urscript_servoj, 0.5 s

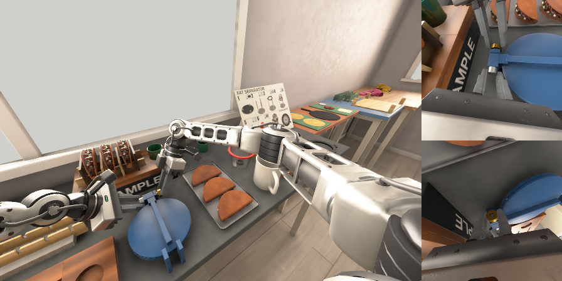R joints 76 33 -81 71 -73 79 125, 510 -109 46, -16 47 -87, -99 -3 17, 24. L joints 92 28 -115 92 -71 19 -48, 506 -25 37, 24 -70 -67, -95 -2 -32, 20. Torso joints 405. Base. Head -32 30. Camera 116 -48 443, 73 -46 -50, -54 -84 0
servoj([1.3312, 0.5711, -1.4056, 1.2366, -1.2660, 1.3832, 2.1765]) # right
rq_move(200) # right
servoj([1.6003, 0.4864, -2.0142, 1.6024, -1.2439, 0.3308, -0.8315]) # left
rq_move(208) # left
set_torso([0.405])
set_base([0.000, 0.000, 0.0000])
set_head([-0.5661, 0.5248])

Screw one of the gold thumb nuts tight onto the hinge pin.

servoj([1.2951, 0.7388, -1.4275, 1.5826, -1.5085, 1.0922, 2.2670]) # right
rq_move(222) # right
servoj([1.4767, 0.4458, -1.8097, 1.3708, -0.9493, 0.6994, -0.9935]) # left
rq_move(173) # left
set_base([0.000, 0.000, -0.0002])
set_head([-0.5647, 0.5249])
